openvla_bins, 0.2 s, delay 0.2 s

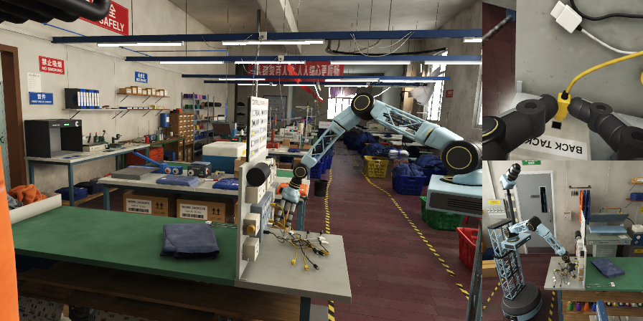R 225 306 1919, -35 91 22, -6 21 -98, 9, tips 0 -17 175, 30 94 177, 0 15 177, -30 107 171. Base. Camera 702, 3 -99 -15

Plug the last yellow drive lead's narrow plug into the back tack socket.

125 127 129 130 127 127 0 128 128 128 128 128 128 128 128 128 128 128 128 128 128 128
